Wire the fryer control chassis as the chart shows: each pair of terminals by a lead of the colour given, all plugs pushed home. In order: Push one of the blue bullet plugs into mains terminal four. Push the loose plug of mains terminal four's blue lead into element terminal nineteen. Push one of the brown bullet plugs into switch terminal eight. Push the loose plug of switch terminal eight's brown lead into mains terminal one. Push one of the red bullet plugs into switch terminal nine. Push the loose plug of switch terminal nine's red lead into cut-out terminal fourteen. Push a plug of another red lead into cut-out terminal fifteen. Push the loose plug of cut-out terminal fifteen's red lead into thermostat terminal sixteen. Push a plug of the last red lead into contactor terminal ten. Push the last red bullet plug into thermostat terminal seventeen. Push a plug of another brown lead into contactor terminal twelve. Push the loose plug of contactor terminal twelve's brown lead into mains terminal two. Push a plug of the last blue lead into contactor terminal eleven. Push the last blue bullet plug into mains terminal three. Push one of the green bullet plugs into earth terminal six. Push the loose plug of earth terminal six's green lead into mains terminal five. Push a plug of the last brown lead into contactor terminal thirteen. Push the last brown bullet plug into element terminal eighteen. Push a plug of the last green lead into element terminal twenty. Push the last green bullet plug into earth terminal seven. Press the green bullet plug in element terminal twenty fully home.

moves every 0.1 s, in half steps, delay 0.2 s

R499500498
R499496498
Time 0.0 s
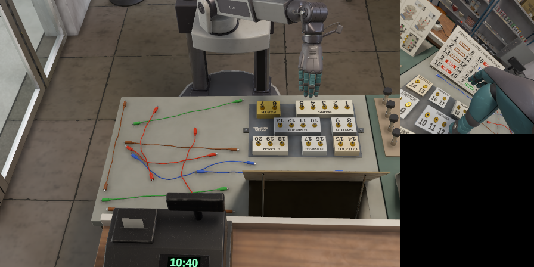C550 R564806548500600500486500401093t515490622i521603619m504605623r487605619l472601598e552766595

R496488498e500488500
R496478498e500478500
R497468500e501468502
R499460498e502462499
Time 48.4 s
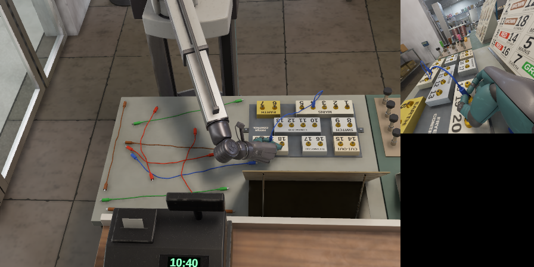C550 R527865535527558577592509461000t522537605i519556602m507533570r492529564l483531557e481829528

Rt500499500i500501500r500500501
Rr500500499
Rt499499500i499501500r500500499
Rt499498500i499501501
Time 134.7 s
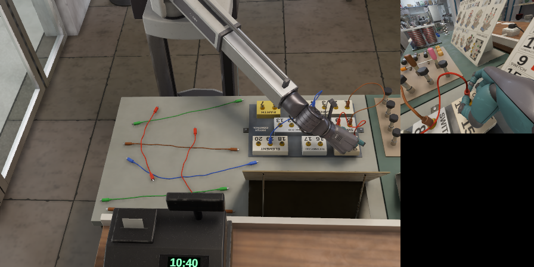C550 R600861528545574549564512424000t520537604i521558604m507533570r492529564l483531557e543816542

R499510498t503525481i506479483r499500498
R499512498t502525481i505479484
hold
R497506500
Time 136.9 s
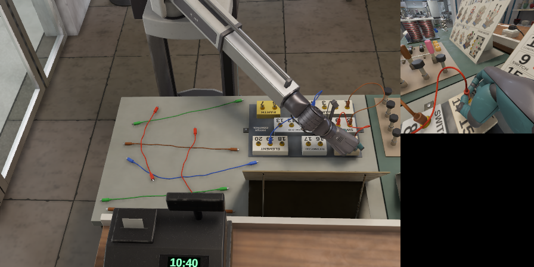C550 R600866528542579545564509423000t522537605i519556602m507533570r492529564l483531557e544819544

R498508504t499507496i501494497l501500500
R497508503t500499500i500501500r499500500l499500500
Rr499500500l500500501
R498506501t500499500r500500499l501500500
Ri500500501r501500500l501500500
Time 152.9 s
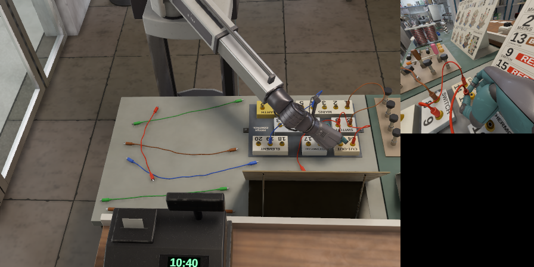C550 R587860533545573551564513424000t518538604i519560604m507533570r492529564l483531556e530816547

hold
R508500485
R515500472
R511500478
hold
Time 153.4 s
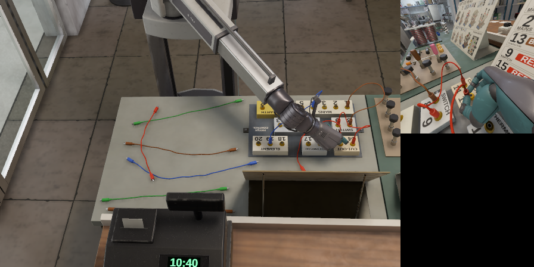C550 R587860533545573551564513424000t518538604i519560604m507533570r492529564l483531556e531816545

hold
hold
R497504500503500497500t501507496i501494497m500500501r500500499
R496510501506500498500t502511494i502491495l501500502
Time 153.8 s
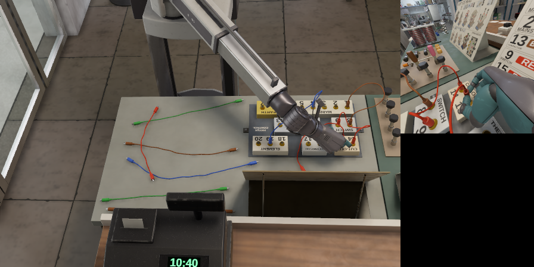C550 R589860529545573551564513424000t518538604i519560604m507533570r492529564l483531556e533816543

R496512501t502512493i502489494
R497510500i502489493l501500501
R499510498t502512492m500500499
R499510498
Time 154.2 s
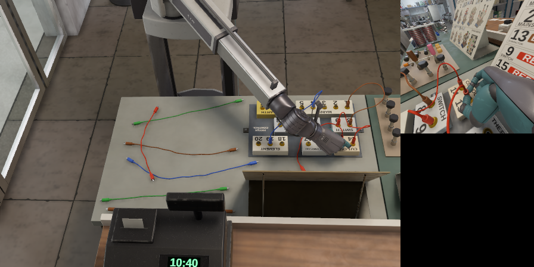C550 R589862530546571553564514425000t518538604i520559604m507533571r492529564l483531557e532818542

Rt502514491i499488493
Rt502516490i499487492
Rt503519488i499485490
Rt503521485i499483488
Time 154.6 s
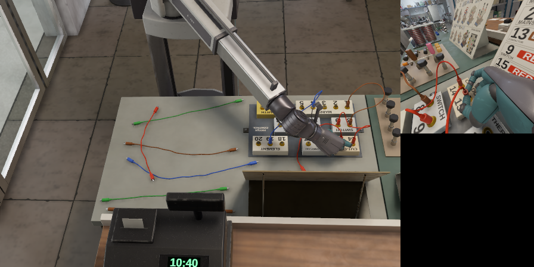C550 R589864529546571553564514425000t518538603i524558603m507533570r492529564l483531557e532819542

Rt504523482i502481485
Rt504525480i504479484
hold
R497512500t504525479
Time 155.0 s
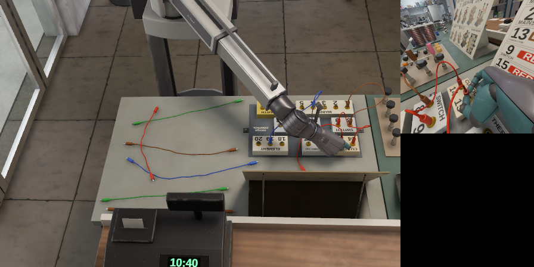C550 R589863529546571553564514425000t518538604i520558603m507533570r492529564l483531557e532819542

R499522498
R500526500
R501530502
R500524503i504481486
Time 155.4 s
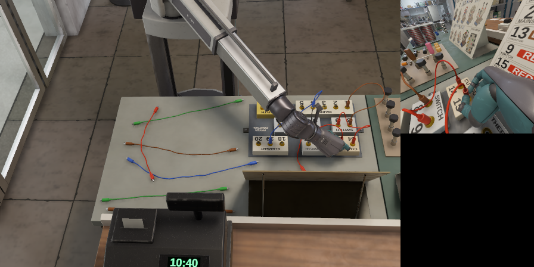C550 R589865529546571553564514425000t520538604i519558603m507533570r492529564l483531557e532820542

Rt501525480i504481485
hold
hold
hold
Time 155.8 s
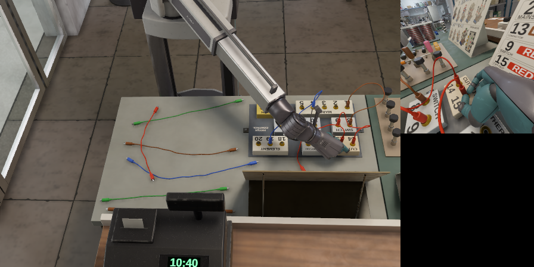C550 R589867529547571553564514424000t521538604i519557602m507533570r492529564l483531557e532823541

R504510505t500521485i503484489
R504508505t500509495i501493496r500500499
Rt500499500i500501500r500500499l500500499
Rr499500500l499500500
Rr499500500l500500501
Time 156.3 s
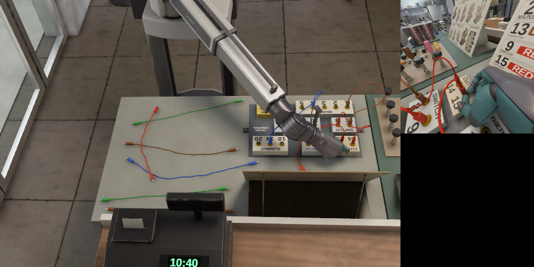C550 R589867529547571553564514425000t521538604i519557602m507533570r492529564l483531557e532822541

Rt500498501i500502501r500500501l501500501
Rt500496501i499504502r501500500l501500500
Rt498491501i498508503m500500503r500500503l501500503
R500504503502500499500t497489503i498510503m500501510r500501507l500500505
R498502501t496489504i499506502m500501507r499501505l500501510
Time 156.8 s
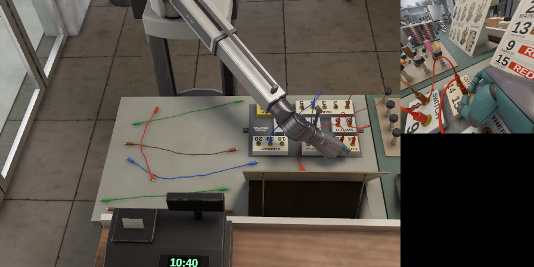C550 R589867529546571553564514425000t521536603i519559602m507533570r492529565l483531557e532823542

R500502503502500499500t498498500m499503510r499501505l500500506
Rt499502499m499502507r499501505
Ri500501502m500502507r499502506l500501502
Rm500501503r500502507l500501503
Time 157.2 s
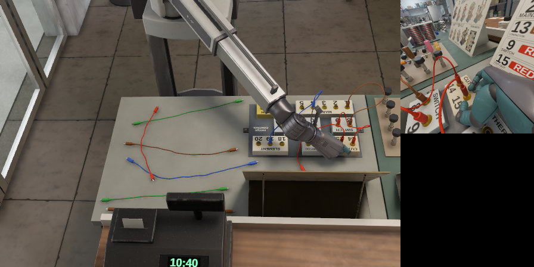C550 R589867529547571553564514425009t518526605i518567604m506534581r492529572l482531564e532823542

R503498503t500503500i500499501m500501503r500502506l500502506
R508486506t500505500i500495500r500501504l500501505
R512478508500500500500i500495499r500501502
R505484503500500500500i500495499
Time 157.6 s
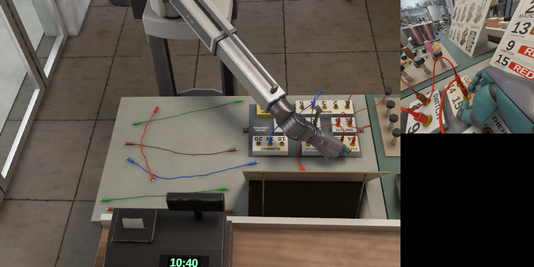C550 R589867529547571553564514424008t517529604i518567606m506536585r491531577l482532568e532823542

Rt500502499i501495498r500500499
R499498498502500499500i501495499
Rt500502500i501495499
R497500500t500501499i500498499
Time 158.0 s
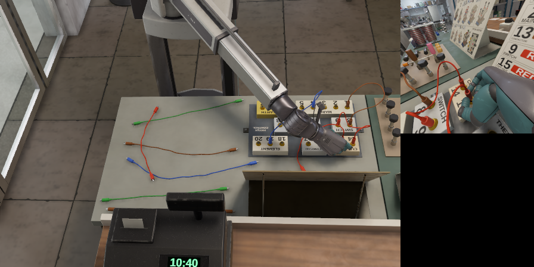C550 R591864530547571553564514425000t517534604i519560604m506536587r491532579l482532570e534820543

Rt501511494i502490493m500499497r500499496l501500498
Rt503520487i504482486m500498496l501499496
Rt504523485i505480483m500498496r500499496l502499496
Rm500498496r500499496l502499496
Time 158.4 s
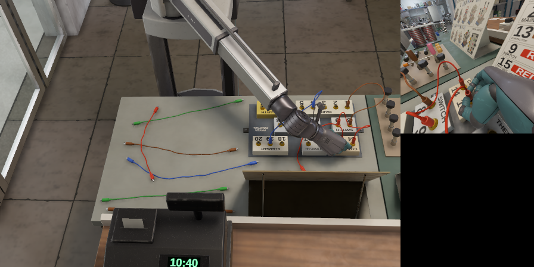C550 R591864530547570553564514425000t517535603i519557603m506535585r491531577l482532569e533820543

Rt504524485i505479483m500498496r500499496l501500496
R499502498t503520488i504482486m500499496r500499496l501499496
R497512497t502516491i503485490m500499496r500499496l501499496
R497522497t501512494i502488493m500499496r500499496l501500496
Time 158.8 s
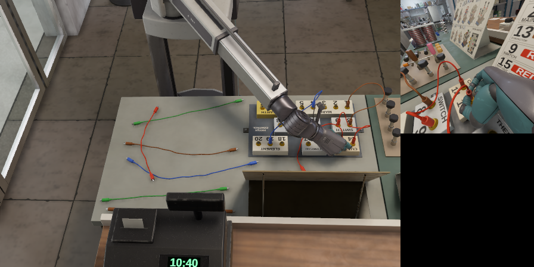C550 R591864530547570553564514425000t518537603i519556603m506533580r492530573l483531563e533820543

R497528500t501514492i503486490m500499496r500499496l500500497
R497530500t501517490i503484488m501499496r500499496l500500498
Rt501519487i503482486m501499496r500500496l500500498
Rt501521486i504481486m500500497r500500496
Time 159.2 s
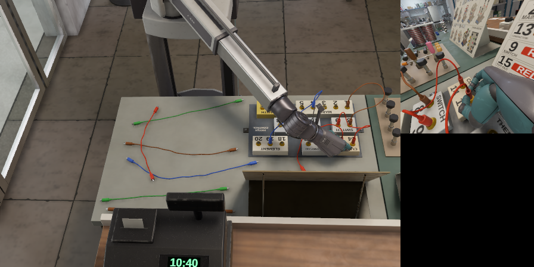C550 R591866530547571553564514424000t519537603i520556603m506532576r492529569l484531559e534822543

Rt502523484i505480484r500500496l500501499
Rm500501498r500500496
R496520501t501524483
R494522502t500524482
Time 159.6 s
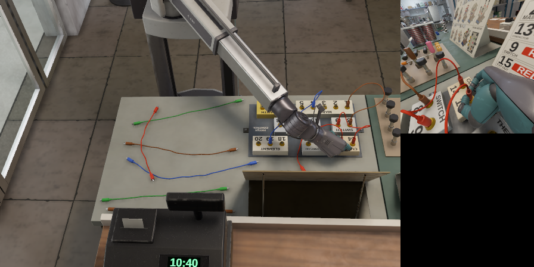C550 R591867530547571552564513425000t521537604i520554601m507532572r492529565l483531556e534822542

hold
R494522502
hold
hold
Rt500524480i504483487
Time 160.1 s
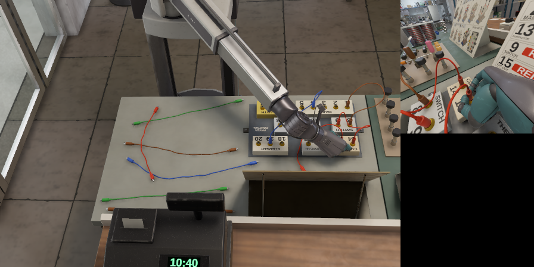C550 R591867530546572552564513424000t521537605i520553600m507532570r492529563l483531556e535822542

R491522505
R491526505
R491528505
hold
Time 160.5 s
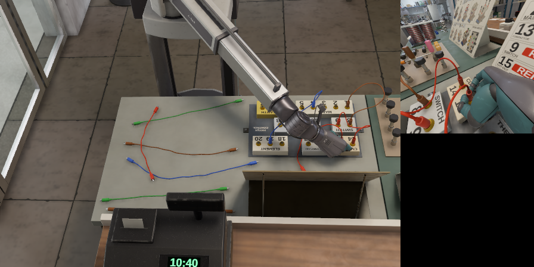C550 R592867530546572551564513424000t523538605i520552600m507532570r492529563l483531556e535822543

hold
R489518506
R488510505
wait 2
Rt500519487i503487491
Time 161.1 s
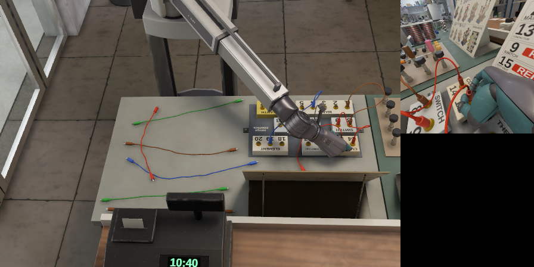C550 R592867530546573551564513424000t523538605i520552600m507532570r492529563l483531556e535822543

Rt499507496i501495497
Rt500499500i500500499l500500499
Ri500501500l500500499
Rt500499499r500500499l501500500
